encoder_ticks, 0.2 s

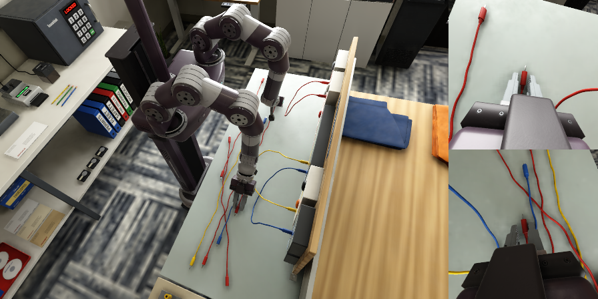R joints -7 56 47 82 92 -41 6, 346 -302 18, -1 -66 -75, -100 0 1, 23. L joints -7 62 35 93 85 -40 16, 340 299 18, 0 65 -76, 100 0 1, 23. Torso joints 865. Base. Camera 537 -630 1031, -29 47 -84, 92 36 -12
1974,2680,2582,2986,3093,1586,2119,23,1968,2748,2447,3111,3012,1589,2231,23,865,0,0,2048

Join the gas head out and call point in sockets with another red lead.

1975,2683,2579,2983,3095,1587,2115,23,1970,2751,2446,3107,3010,1592,2231,23,864,0,0,2048
